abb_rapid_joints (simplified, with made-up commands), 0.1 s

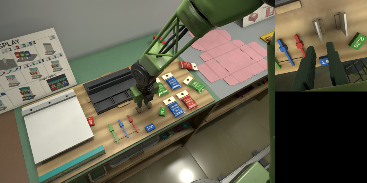R joints -13 28 128 0 23 18, 639 132 95, 0 0 -100, -9 -100 0, 22. Torso joints 554. Base. Camera 323 420 806, 45 -36 -82, -57 -82 5
MoveAbsJ [-12.8,28.3,128.2,0.1,23.5,18.1], v10, fine, tool0;
g_MoveTo 21.5;
Set_torso [553.6];
Set_base [0.0,0.0,0.0];

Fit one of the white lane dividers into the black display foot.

MoveAbsJ [-12.5,30.6,127.9,0.1,21.6,17.9], v150, fine, tool0;
Set_base [-0.1,0.0,0.0];
